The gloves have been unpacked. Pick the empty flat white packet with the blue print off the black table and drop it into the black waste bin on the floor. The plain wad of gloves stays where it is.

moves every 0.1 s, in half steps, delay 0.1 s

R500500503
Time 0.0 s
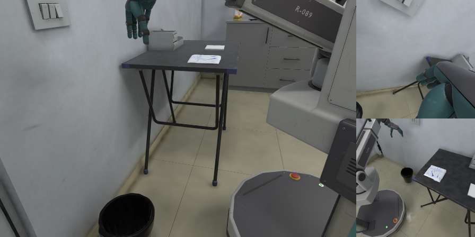C527 R468522421501600500450500587093t515490622i521603619m504605623r487605619l472601598e509481402

R508500514500502500500t500504500i500497501m500496500r500496500l500498501
R517504533500506500500t500507500i500494502m500493500r500493500l500495503
R529508558500512500500t500510500i500491503m500490500r500490500l500493504
R537512575500514500500t500511500i500490503m500489500r500489500l500494503
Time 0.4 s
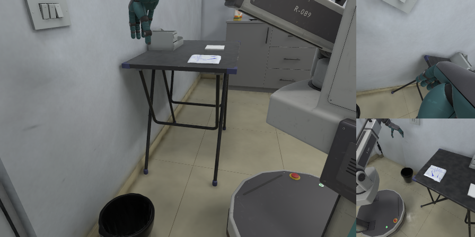C527 R471523426501600500453500588090t515495622i521599620m504600623r488600620l472598600e510481404

R544514585500516500500t500511500i500489502m500489500r500489500l501493503
R548514592500518500500i500496501m500499500r500495500
R549516596500520500500i500498500m500499500r500496500l500495502
R550516598500520500500t500498500i500497500m500498500r500500499l499500500
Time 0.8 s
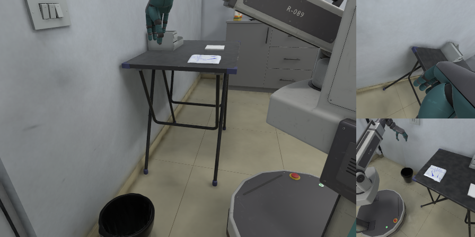C527 R481527446500600499466501594069t515507622i521590623m504592623r488589620l472590604e518485420

R550518598500520500500t500500499i500495500m500495500r500496500l500498501
R550518598500520500500t500502500m500495500l500497501
R550520598500520500500m500496500
R550520598501520499500t500503500m500497500
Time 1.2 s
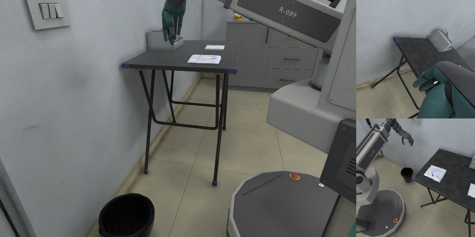C527 R492530467500600498480502598063t515508622i521585623m504586623r488586620l472587605e524488436

R550520598501520499500t500499500i500499500m500499500
R549522599500520500500t500504500i500496501m500498500
R549522596500518500500t500501500i500500501m500499500
R549524596501520499500i500501500
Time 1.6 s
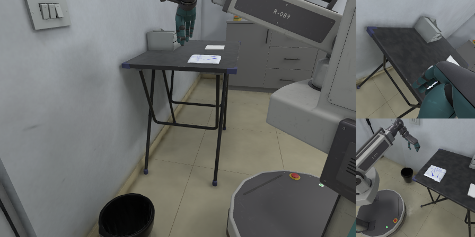C527 R502535487500600498494502600058t515511622i521583623m504584623r488585620l472587605e530492451

R548526595501520499500
R548526598501520499500
R549528596500520500500i500501500
R549532596500520500500i500502500
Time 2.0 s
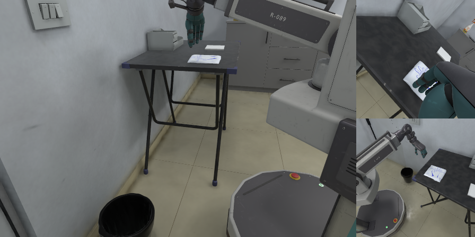C527 R511540504500600498507502600059t515510622i521585623m504584623r488585620l472587605e533495463

R548536595500518500500
R545542592501518499500
R540544581501514499500
R533546568
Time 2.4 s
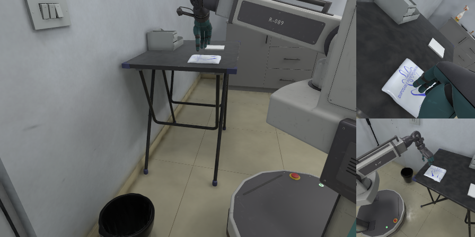C527 R522549525500600497521503598060t515510622i521587623m504584623r488585620l472587605e538503482

R524544549
R513540529
R507528513
R503512506
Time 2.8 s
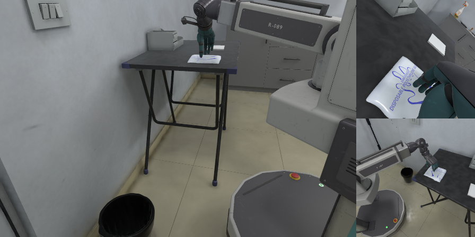C527 R525557532500600497521503598060t515510622i521587623m504584623r488585620l472587605e541509488

hold
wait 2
R501502501
R500506500
R500510500
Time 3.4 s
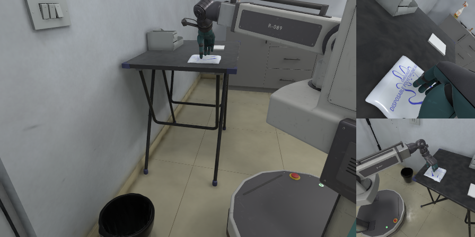C527 R525558532500600498521502598060t515510622i521587623m504584623r488585620l472587605e541510488

R499510501
R500510503501500501500
R501510501
R501510501
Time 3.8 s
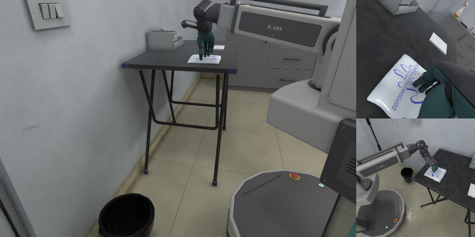C527 R525560532499600498521502598060t515510622i521587623m504584623r488585620l472587605e541512487

R500510500
R500512500
R500512500
R500510503
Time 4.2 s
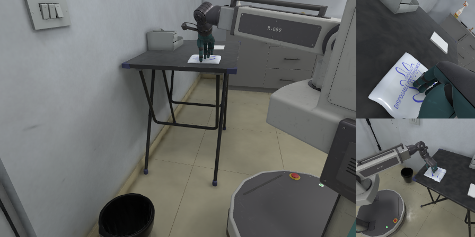C527 R525562532499600498521502598060t515510622i521587623m504584623r488585620l472587605e541514487

R500508503
R501508501
R501508501
R501508501t500502500i500501500m500499500r500499500l501499500
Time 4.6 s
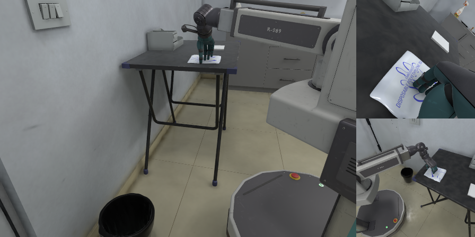C527 R525564532499600498521502598060t515510622i521587623m504584623r488585620l472587605e541515487

R501500501t500506500i500499500m500498500r500496500l501496501
Rt500511499i500496500m500497500
Rt500512499i500495501m500496500l500497501
Ri500495501r500498500l500498501
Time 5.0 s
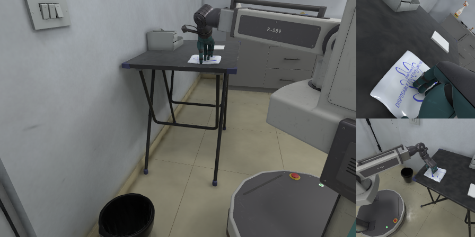C527 R525564532499600499521502598051t515517622i521584623m504582623r488582620l473583606e541515487

Rt500506499m500497500r500498500
Rr500498500l500498500
Rt500499500i499500500r500498500
Rt500496501i500501500r500498500l500498500
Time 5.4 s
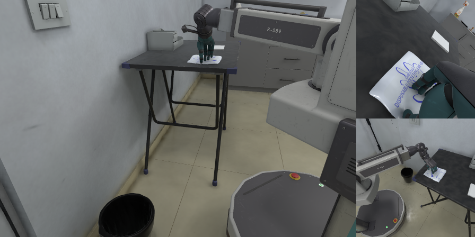C527 R525564532499600498521502598040t515525621i521581624m504579623r488580620l473581606e541515487

R499498501500502500500r500498500
R499494501500504500500t500494501i500502500m500502500r500501500l500502500
R500492500499504499500t500490500i500504499m500505500r500506500l500505499
R500494500499504499500t500489500i500504499m500507500r500508500l500507498
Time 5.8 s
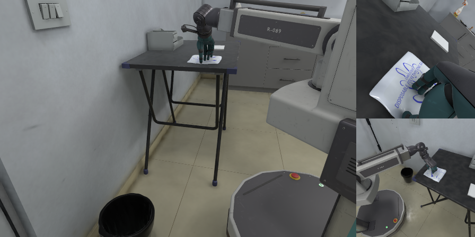C527 R525563532499600498523502597045t515521622i521582624m504579623r488578620l472580606e541515487

R500498500500502500500t500491500
hold
hold
hold
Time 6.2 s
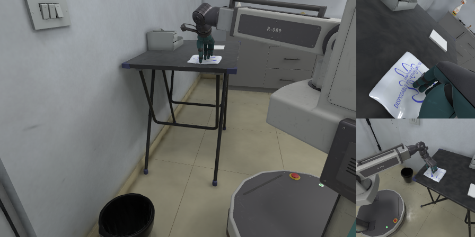C527 R525563531500600498524502597062t515509622i521585623m504586623r488586620l472587605e540514487

hold
hold
R501500504
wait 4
R502500496500502500500
R503500492
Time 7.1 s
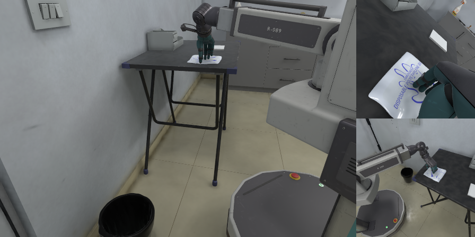C527 R525563532500600498524502597062t515509622i521585623m504586623r488586620l472587605e540514487

R505500490
R503502492
R502506496
R500510500
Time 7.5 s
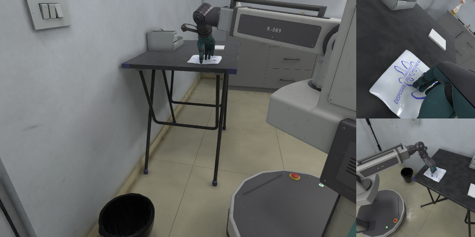C527 R526563529500600498525502597062t515509622i521585623m504586623r488586620l472587605e541514485

R501510501
R501508501
R501500501
hold
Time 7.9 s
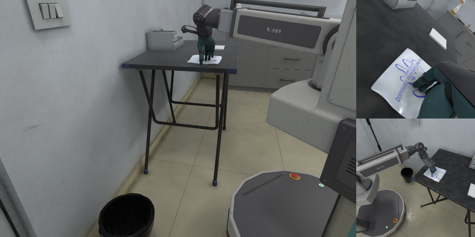C527 R526564529500600499525501597062t515509622i521585623m504586623r488586620l472587605e541515485

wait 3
Rm499501501
hold
hold
R500502503503502500500
hold
R500504500504500499500m500499499
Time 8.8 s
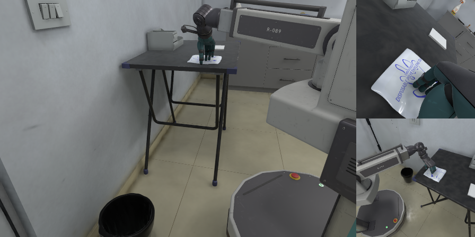C527 R526564529500600500526500597062t515509622i521585623m503587623r488586620l472587605e540515485

R499504499504500499500
R501500501500500500500
R501500501500500500500
hold
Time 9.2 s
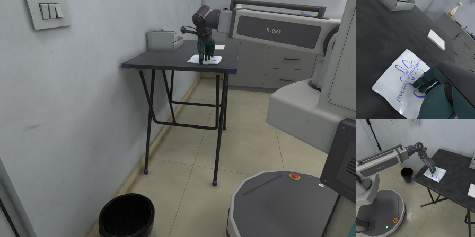C527 R525564529500600501525499597061t515510622i521585623m504586623r488586620l472587605e540516484

hold
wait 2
R501504501i500502499m500499500l500499500
R501504501496500501500t500503500i500499499m500496500r500496500l500496501
Rt500504501i500498500m500495501
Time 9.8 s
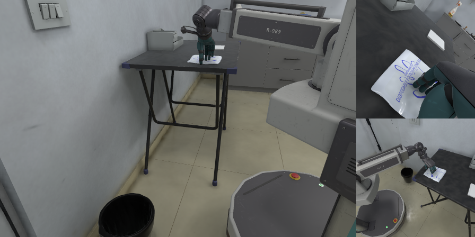C527 R526564529500600502526498597062t515509622i521586623m504586622r488586620l472587605e540516484

Rt500503500i500494500r500496500l500499500
Rt500504500i500492500m500495500r500496500
hold
Rr500496500
Rr500496500
Ri500492500r500496500
Rt500504500r500496500l500501500
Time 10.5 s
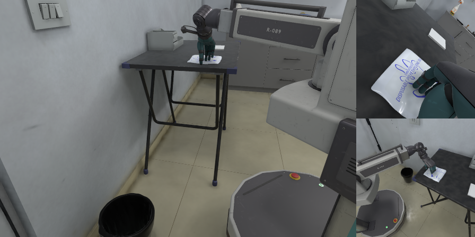C527 R526564529500600500526500597058t515511622i521583623m504583623r488583620l472584606e541515485

Rt499504500i500493500m500495500r500495500l500506499
Rt499504500m500495500r500495500
Rt499504500i500495500m500495500r500495500
Rt500504500m500495500r500494500
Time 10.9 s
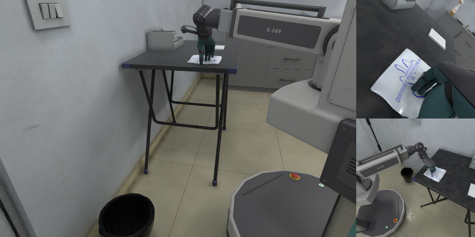C527 R526564529500600500526500597048t515514622i521575623m504578623r488578620l472589604e541515485

Rt500504500i500496500r500494500
Rt500504500i500497500m500495500r500494500
Rt500504500i500497500m500495500r500494500
Ri500497500m500495500r500494500
Rt500504500
hold
Rr500494500
hold
Rt500501500i500501500m500499500r500496500
Rt500505500i500499500m500498500
Rt500507499i500497500m500497499r500496499
Rt500508499
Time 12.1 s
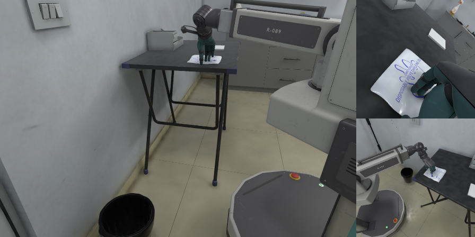C527 R526564529500600500526500597043t515516622i521572623m504576623r488573620l472590604e541515485

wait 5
Rr500496500
hold
hold
R500504503497500500500i500497500
Rt501506499i500497500m500497500r500497500
R501502504497500500500r500497500
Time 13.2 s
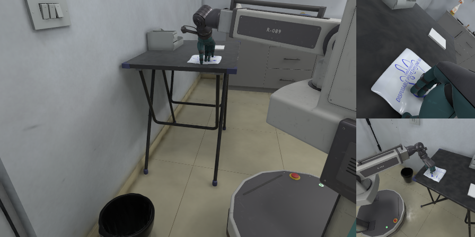C527 R526564529500600499525501597038t515520621i521570623m504574622r488570620l472590604e541516485

hold
Ri500497499m500496500
Rt500505500
Rr500497499
Ri500497500
hold
Rm500496500
R500502503m500495500r500498500
Rt500504500i500497500r500497500
Rt500504499m500494499
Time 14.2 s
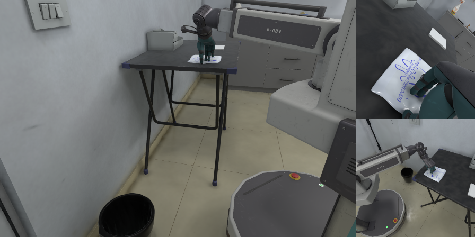C527 R526564529500600499525501597030t515525621i521567623m504574623r488566619l472590604e540515485

Rt500504499i500497499r500497500
Ri500497499m500494499r500497500
hold
Rt500502500i500498500
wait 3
Rt500502500m501495500r500498500
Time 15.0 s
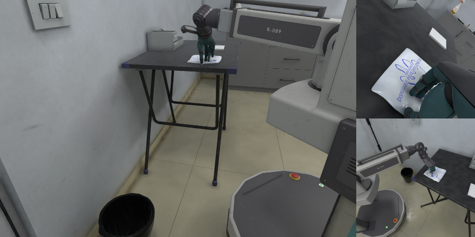C527 R526564529500600499525501597024t515529621i521563623m504570623r488563619l472590604e540515485

Ri500498500
hold
Rt500502500r500498500
Rt500502500i500498500m500495500
Rt500503499m500494499r500498500
Ri500497499r500498500
Rr500498500
hold
hold
Rr500498500
hold
hold
Rt500502500i500499500
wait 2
R500502500503500500500
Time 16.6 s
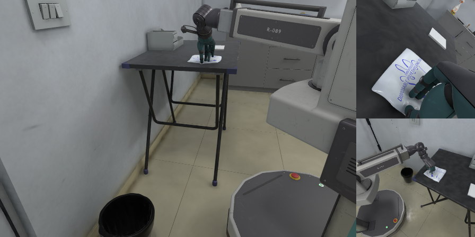C527 R526564529500600499525501597018t516532620i521560622m504569623r488560620l472590604e540515485

Rm500495499r500499500
R500500500504500499500
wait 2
Rm500496500
Rt500497502i500503501m500500501r500498500l500499500
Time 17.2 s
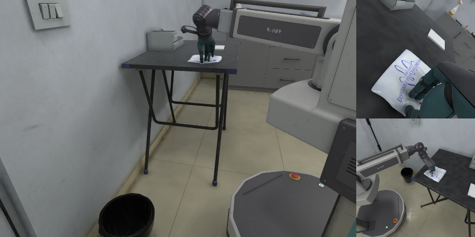C527 R526564530500600501526499597017t515531621i521560622m504567622r488560620l472590604e540516485

Rt500501501i500499500m500496500r500497500l500496501
Ri500499500m500496500
Rt500502501m500495500l500499501
R500500503i500496499m500495500
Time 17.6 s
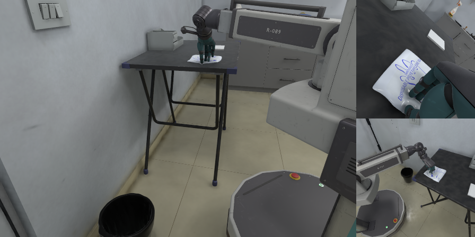C527 R526564529501600501525499597016t516532621i521561622m504566623r488558620l472587605e540516484

R500500503500500500500t499502501m500494500
Ri500496499m500499500l500499500
Rl500498501
Rt499503500i500499500
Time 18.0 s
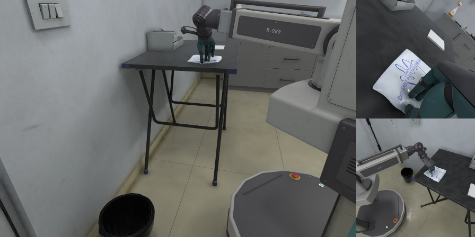C527 R526564529501600502525498597013t516534622i521558622m504565624r488557620l472587605e540516483

Ri500501500
Rt499503500
Ri500499500l500497501
R501502507497500500500i500497499l500496501
Rt500502500l500496501
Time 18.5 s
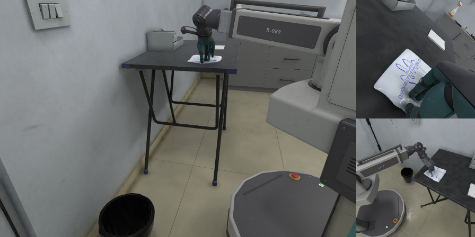C527 R526564528501600501525498597012t515536622i521559622m504565623r488557620l472586605e540516483

R501502507l501496501
Rt499502500i500501500
hold
Ri500503501l500497501
Rl500496501
Ri500504501
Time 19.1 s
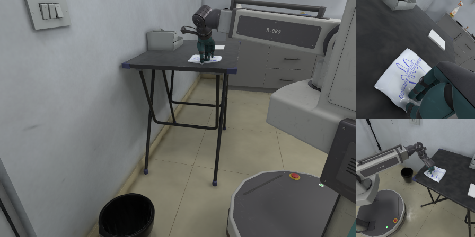C527 R526564528501600501525499597011t515537622i521560622m504566623r488557620l472581607e540516483

Rt500502499m500497499r500502500l500493501
Rt500506498i499500500m500496499l500490501
Ri500499500m500495499l501488501
Rr500501500l501487501
R501500507l501485500
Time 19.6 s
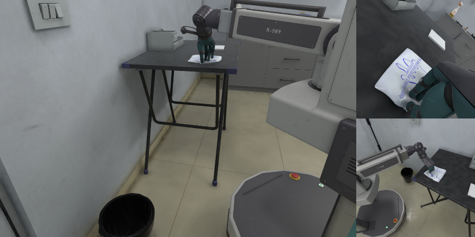C527 R526564528501600501524499597008t515540621i521560622m504565623r488558620l472572608e540516483

R501498507499502501500t501504499l500487500
Ri500498500m500495499r500499500
Rl500494500
hold
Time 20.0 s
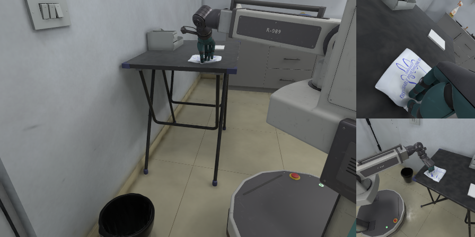C527 R526564528501600501525499597005t515542620i521560622m504565623r488558620l472564608e540516483

Rt500503499l501495500
Rr500499500
Ri500498500m501495499
Rr500498500l500498500
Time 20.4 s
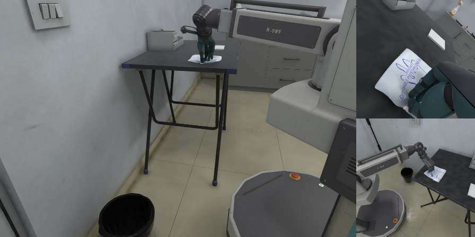C527 R526564529501600500525499597001t516544620i521559622m504562623r488557620l472559608e540516484

Rt500502500l500498500
Ri500498500
Rt500502500m500498500r500499500l500498500
Rt500502499r500499500
Rt500503499i500498499r500498500
Rm500498499l500499500
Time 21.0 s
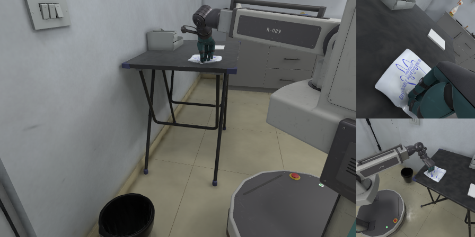C527 R526564529500600500525499597000t515545620i521557622m504558623r488555620l472556607e540515484

R500498503l500499500
R500496503
R501494501
R501490501
